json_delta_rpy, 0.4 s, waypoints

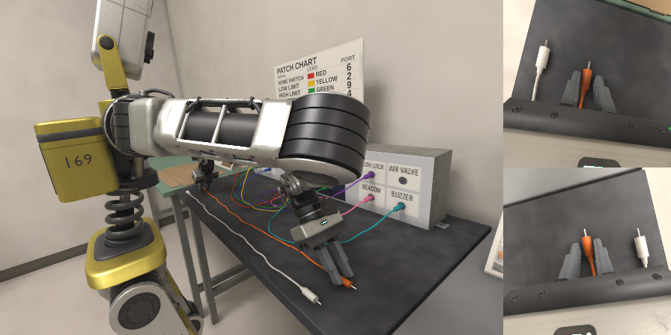R 329 -391 19, 0 -57 -82, -100 0 0, 22. L 320 385 18, -1 57 -82, 100 2 0, 22. Base. Camera -5 -661 371, 48 84 -26, 85 -52 -12

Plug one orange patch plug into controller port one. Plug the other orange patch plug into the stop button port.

{"right": {"position": {"x": -0.1, "y": 0.0, "z": -0.7}, "rotation": {"roll": 0.1, "pitch": -0.1, "yaw": 0.5}, "grip": 0.00}, "left": {"position": {"x": -0.3, "y": 0.1, "z": -0.5}, "rotation": {"roll": 0.0, "pitch": 0.0, "yaw": -0.9}, "grip": 0.00}}
